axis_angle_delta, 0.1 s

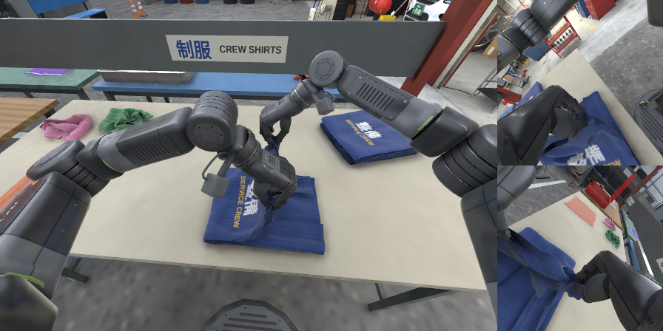R 534 -28 987, 0 1 -100, 1 100 1, 0, tips 15 38 124, 21 51 126, 3 49 127, -13 47 121, -27 49 110. L 332 -28 987, 0 1 -100, 0 100 1, 0, tips 14 -36 124, 21 -51 126, 4 -51 126, -13 -47 121, -28 -49 109. Base. Head 5 44. Camera 106 1 1353, 67 6 -74, 8 -100 -1

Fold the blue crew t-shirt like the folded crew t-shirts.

right position: 0.0 0.3 0.0; rotation: -1.00 -0.07 0.03 0.2; gripper: 0.0; thumb: 0.6 4.3 -2.6; index: -0.3 -2.7 -1.4; middle: 0.3 -1.4 -0.9; ring: 0.0 0.0 0.0; little: 0.0 0.1 0.0
left position: 0.0 0.3 0.0; rotation: -0.98 0.14 0.12 0.1; thumb: 0.8 -4.4 -2.6; index: -0.2 2.4 -1.3; middle: 0.1 1.6 -0.8; ring: 0.0 0.0 0.0; little: 0.0 0.0 0.0
base: 0.1 -0.1 -0.1
